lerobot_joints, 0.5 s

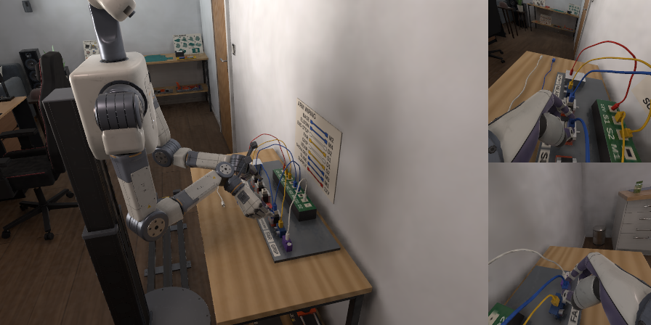R joints -1 2 -36 99 -54 -87 139, 486 -143 133, 71 0 -71, 0 -100 0, 5, tips 14 33 124, 16 59 126, 7 45 63, -10 43 56, -22 42 51. L joints 9 0 -33 84 -44 -94 158, 525 165 102, 70 12 -70, 31 -94 16, 1, tips 7 -36 123, 19 -59 125, 7 -45 63, -10 -43 56, -22 -42 51. Torso joints 886. Base. Camera 213 -1037 850, 18 86 -48, 97 -22 -4
{"right_j1.pos": -1.5, "right_j2.pos": 2.2, "right_j3.pos": -35.6, "right_j4.pos": 98.7, "right_j5.pos": -54.0, "right_j6.pos": -87.4, "right_j7.pos": 139.4, "right_grip.pos": 5, "right_thumb_x.pos": 13.9, "right_thumb_y.pos": 32.7, "right_thumb_z.pos": 124.2, "right_index_x.pos": 15.5, "right_index_y.pos": 59.3, "right_index_z.pos": 126.1, "right_middle_x.pos": 6.8, "right_middle_y.pos": 45.2, "right_middle_z.pos": 62.6, "right_ring_x.pos": -10.1, "right_ring_y.pos": 42.6, "right_ring_z.pos": 55.8, "right_little_x.pos": -22.0, "right_little_y.pos": 42.1, "right_little_z.pos": 50.6, "left_j1.pos": 9.5, "left_j2.pos": 0.0, "left_j3.pos": -33.4, "left_j4.pos": 84.1, "left_j5.pos": -43.9, "left_j6.pos": -94.0, "left_j7.pos": 157.9, "left_grip.pos": 1, "left_thumb_x.pos": 7.2, "left_thumb_y.pos": -35.8, "left_thumb_z.pos": 123.1, "left_index_x.pos": 18.8, "left_index_y.pos": -58.8, "left_index_z.pos": 125.4, "left_middle_x.pos": 6.6, "left_middle_y.pos": -44.7, "left_middle_z.pos": 62.8, "left_ring_x.pos": -10.0, "left_ring_y.pos": -42.6, "left_ring_z.pos": 55.8, "left_little_x.pos": -21.9, "left_little_y.pos": -41.8, "left_little_z.pos": 50.7, "t1.pos": 885.8, "forward.pos": 0.0, "left.pos": 0.0, "turn_left.pos": 0.0}

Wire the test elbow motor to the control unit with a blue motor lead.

{"right_j1.pos": -1.5, "right_j2.pos": 2.2, "right_j3.pos": -35.7, "right_j4.pos": 98.8, "right_j5.pos": -54.0, "right_j6.pos": -87.4, "right_j7.pos": 139.4, "right_grip.pos": 0, "right_thumb_x.pos": 16.4, "right_thumb_y.pos": 46.8, "right_thumb_z.pos": 120.1, "right_index_x.pos": 17.4, "right_index_y.pos": 46.8, "right_index_z.pos": 122.0, "right_middle_x.pos": 6.8, "right_middle_y.pos": 45.2, "right_middle_z.pos": 62.4, "right_ring_x.pos": -10.5, "right_ring_y.pos": 42.1, "right_ring_z.pos": 56.5, "right_little_x.pos": -21.3, "right_little_y.pos": 41.2, "right_little_z.pos": 51.3, "left_j1.pos": 8.4, "left_j2.pos": 2.8, "left_j3.pos": -35.6, "left_j4.pos": 86.0, "left_j5.pos": -44.2, "left_j6.pos": -91.8, "left_j7.pos": 154.0, "left_grip.pos": 11, "left_thumb_x.pos": 6.8, "left_thumb_y.pos": -28.1, "left_thumb_z.pos": 123.4, "left_index_x.pos": 16.8, "left_index_y.pos": -65.6, "left_index_z.pos": 125.3, "left_middle_x.pos": 6.6, "left_middle_y.pos": -44.7, "left_middle_z.pos": 63.8, "left_ring_x.pos": -10.5, "left_ring_y.pos": -42.1, "left_ring_z.pos": 56.4, "left_little_x.pos": -21.5, "left_little_y.pos": -41.6, "left_little_z.pos": 51.2, "t1.pos": 885.7, "forward.pos": 0.0, "left.pos": -0.2, "turn_left.pos": 0.0}
